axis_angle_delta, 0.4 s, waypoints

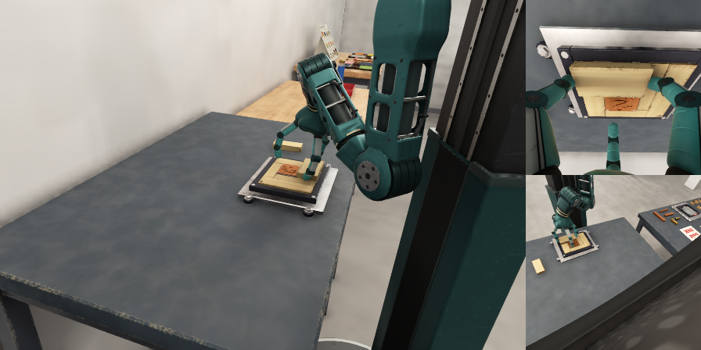R 180 -231 53, 24 -8 -97, 72 69 12, 108, tips 0 -69 152, 54 31 152, -48 28 153. Camera 283 598 411, -1 -90 -44, -100 -1 5

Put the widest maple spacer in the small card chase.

position: 0.1 -0.1 -0.2; rotation: 0.71 -0.70 0.00 0.8; gripper: 10.9; thumb: 0.0 -0.1 0.0; index: 0.0 0.1 0.0; middle: 0.0 0.0 0.0
